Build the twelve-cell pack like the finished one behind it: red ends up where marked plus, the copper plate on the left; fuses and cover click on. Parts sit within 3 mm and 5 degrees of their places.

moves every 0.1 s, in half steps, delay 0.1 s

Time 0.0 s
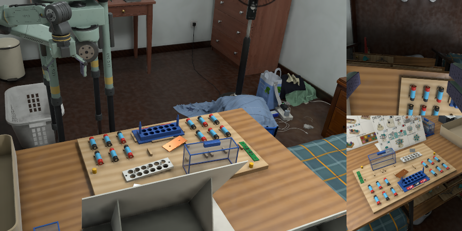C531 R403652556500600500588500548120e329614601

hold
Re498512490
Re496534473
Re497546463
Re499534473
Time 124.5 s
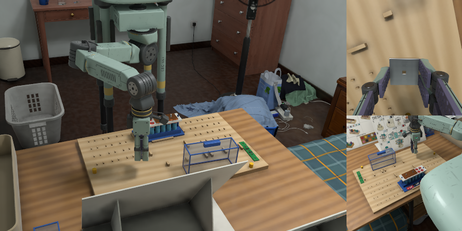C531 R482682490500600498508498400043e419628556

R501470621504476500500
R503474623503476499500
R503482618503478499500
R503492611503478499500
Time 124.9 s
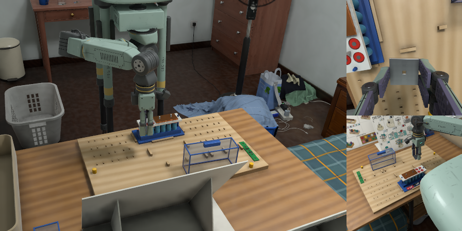C531 R482675517500600499526499403043e408623568

R502504587504480500500
R501518562503486499500
R500518533503492499500
hold
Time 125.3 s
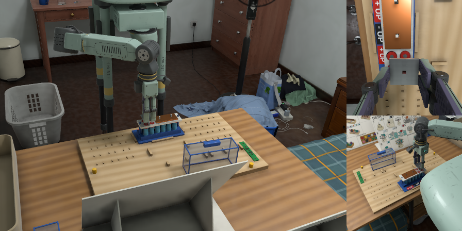C531 R483676536500600499539499408043e401623575

hold
hold
R500500500
R501500503
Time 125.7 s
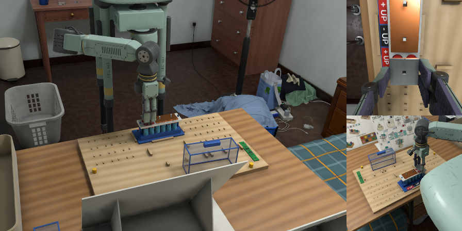C531 R483677537500600500540500409043e401624575

R501502503
R500502500
R500506500
R500510500
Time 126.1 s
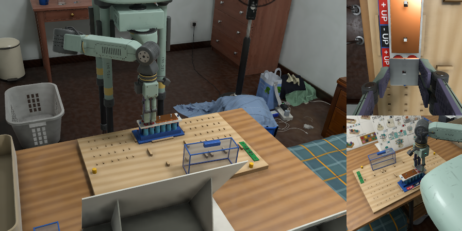C531 R483678538500600500540500409043e401624575

R500512500
R500500500
hold
hold
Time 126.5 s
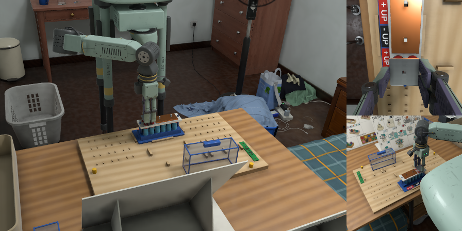C531 R483678538500600500540500409043e401624575

hold
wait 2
R500496500
R500492500
hold
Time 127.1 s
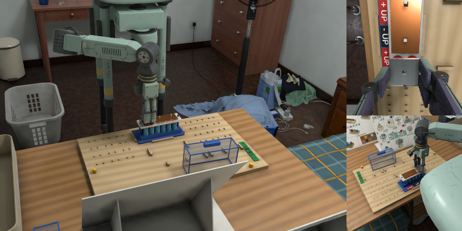C531 R483678538500600500540500409043e401624575

hold
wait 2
R498498499
R499500497
R499502497
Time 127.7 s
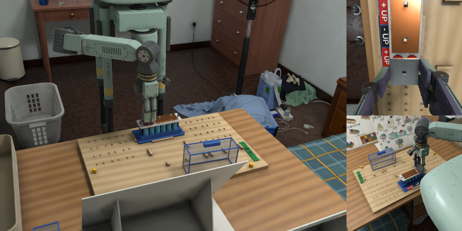C531 R483677538500600500540500409043e401624575

R500506500
R500508500
R500510500
R500512500
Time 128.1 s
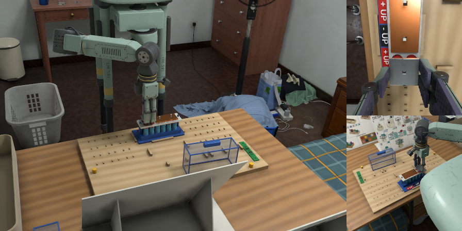C531 R483678537500600500540500409043e401624575

R500512500
R500512500
R500512500
R500508500
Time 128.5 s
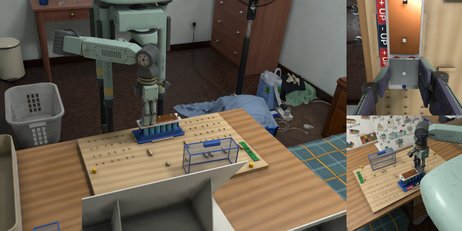C531 R483681537500600500540500408043e401625575

hold
hold
R499500502500500500510
R499500502500500500509
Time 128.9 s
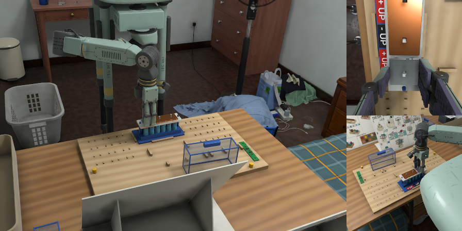C531 R483682537500600500540500408043e400626575

hold
hold
R503498499
R515480498500490500500
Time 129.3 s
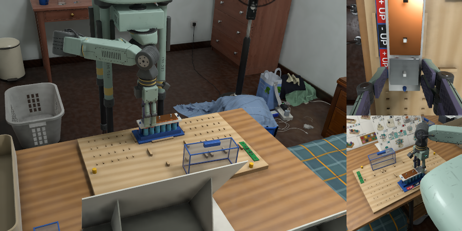C531 R482682537500600500540500408052e400626575

R532462494500478500500
R561462489500466500500
R588472485500456500482
R603486483500452500500
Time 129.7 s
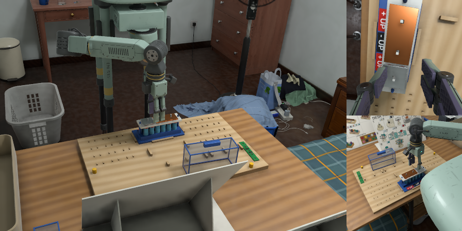C531 R492675536500600500557500418052e406624570

R606496482500454500500
R608504483498454499500
R611508483498454499500
R606514482498456499500
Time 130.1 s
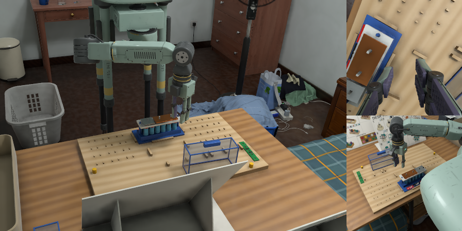C531 R513674533500600501580500440034e426623554

R608516483500456500500
R611520483500456500500
R609522482498456499500
R607526480498458496500
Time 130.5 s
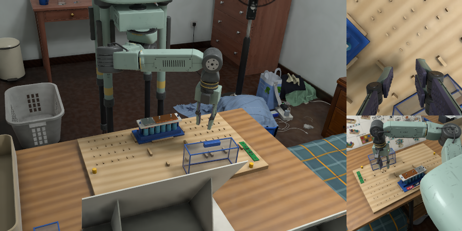C531 R539678529499600501596501473034e449626544

R609528482499456497500
R606532482498456499500
R603534483498456499500
R596538483498458499500
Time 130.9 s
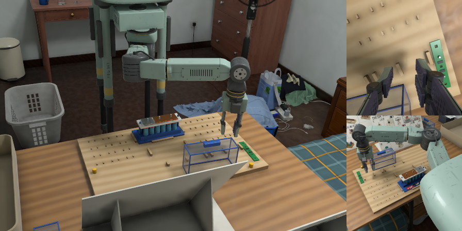C531 R560683525499600501600501502034e472631540

R586540484499460497500
R561542489499470497500
R539538491497480498500
R518524495497490498500
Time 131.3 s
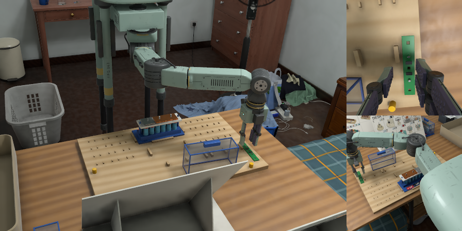C531 R579692523499600501595500532034e491637542

R505508496
hold
R498500499500500500500
R500500500
hold
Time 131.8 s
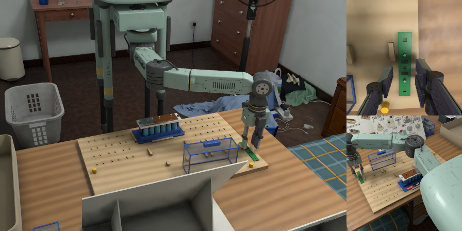C531 R580694522500600500594500534034e493639542

R500504500
R501510498
R501518498
R501522498
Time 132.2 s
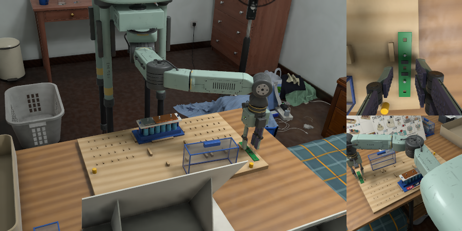C531 R581695522500600500594500534034e493639542

R500522500
R500520500
R500512500
R500504500500500500479
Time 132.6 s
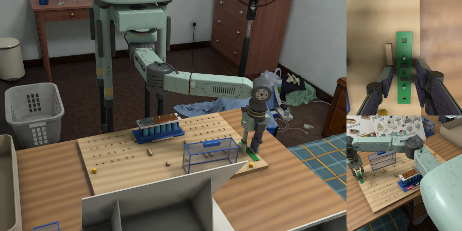C531 R581700522500600500594500534034e493641542

hold
hold
hold
hold
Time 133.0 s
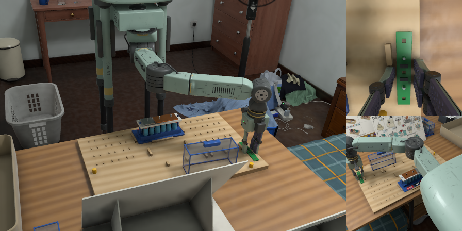C531 R581700522500600500594500534025e493641542

hold
hold
hold
R498502499
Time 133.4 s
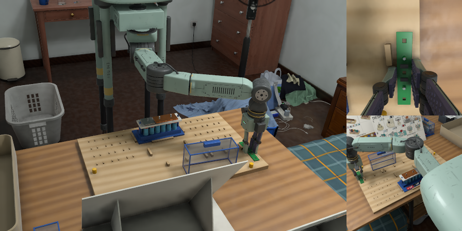C531 R581700522500600500594500535022e493641542

R498494499
R497480498
R489448502
R474422507
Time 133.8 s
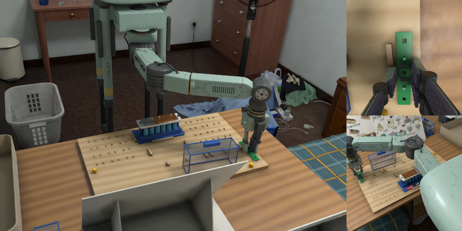C531 R581698522500600500594500534021e493640542

R446410513500504500500
R422416519502512501500
R405430523502526501500
R401446522502538501500
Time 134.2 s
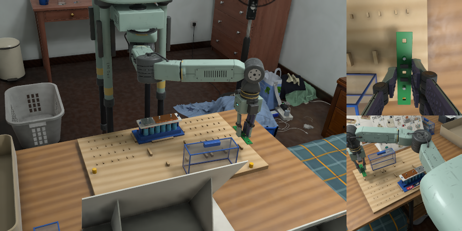C531 R572683524500600499595500532021e481631541

R395456523502548501500
R397464524502550501500
R398472526502552501500
R401480525503554499500
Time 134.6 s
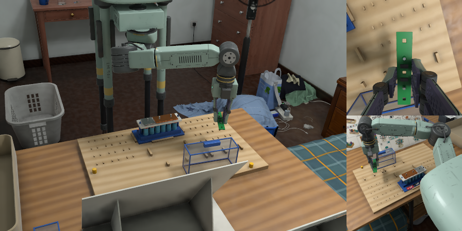C531 R548670529500600499600500498021e459624543

R400484524503556499500
R401488522503556502500
R402494523503556502500
R405500523502556501500
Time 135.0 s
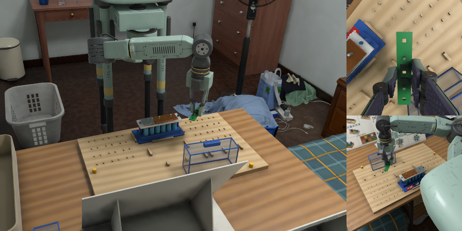C531 R526667534501600500591499459021e438620549

R408506522502558501500
R408512522502558501500
R416522520502556501500
R427532518500552500500
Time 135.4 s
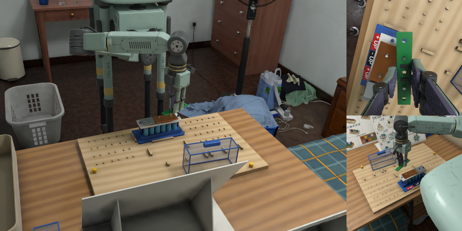C531 R506668539501600500566500425021e419618561

R446540513500538500500
R470540507502522501500
R486528503502510501500
hold
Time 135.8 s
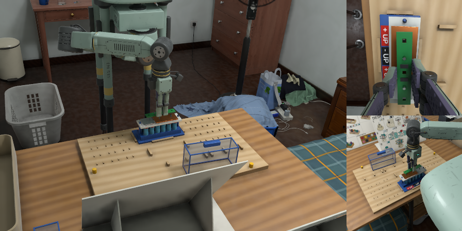C531 R495675542501600500543500410021e408620569

hold
hold
hold
R501502498
R501504498499500502500
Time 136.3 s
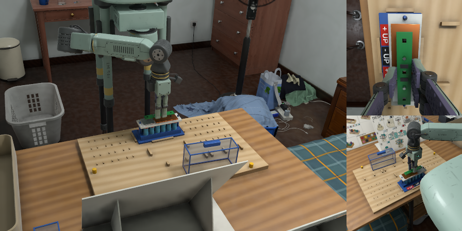C531 R494677542500600500541500409021e407620570

R500506500
R502508501
R500510500
R500512500
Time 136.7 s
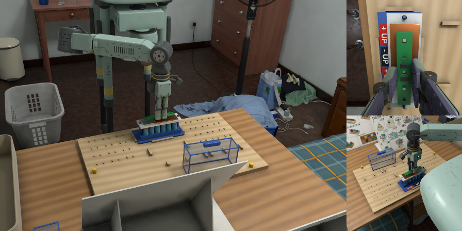C531 R494678542500600500540500409021e408620569

R500512500
R500510500
hold
hold
